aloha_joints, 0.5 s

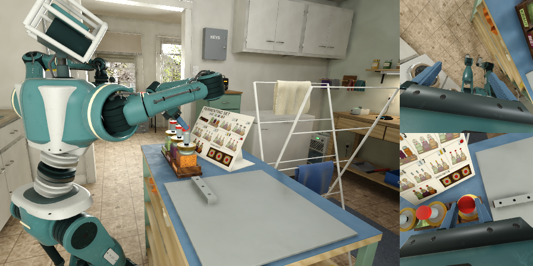R joints 114 45 -104 130 -109 103 -60, 426 -230 232, 49 -41 -77, -64 -77 0, 39. L joints 143 53 -121 120 -57 88 -122, 352 221 288, 0 0 -100, 0 -100 0, 110. Torso joints 425. Base. Camera -436 -784 469, 85 46 -25, 49 -87 3
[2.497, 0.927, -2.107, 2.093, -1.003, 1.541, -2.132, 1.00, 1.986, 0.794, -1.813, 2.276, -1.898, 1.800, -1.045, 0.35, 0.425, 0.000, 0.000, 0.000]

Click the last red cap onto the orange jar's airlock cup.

[2.497, 0.927, -2.107, 2.094, -1.004, 1.541, -2.132, 1.00, 2.000, 0.777, -1.887, 2.278, -1.922, 1.751, -1.011, 0.26, 0.425, 0.000, 0.000, 0.000]
